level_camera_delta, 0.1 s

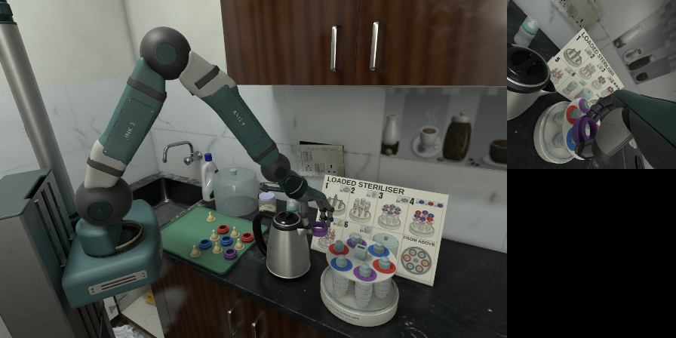R 153 483 711, 15 96 -22, 81 0 58, 48, tips 13 16 124, 24 78 125, 6 79 125. Base. Camera 752, -3 38 92, 100 7 0

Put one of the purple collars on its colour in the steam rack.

R545516465499509500485t500511499i499495499m500495499 B500500500
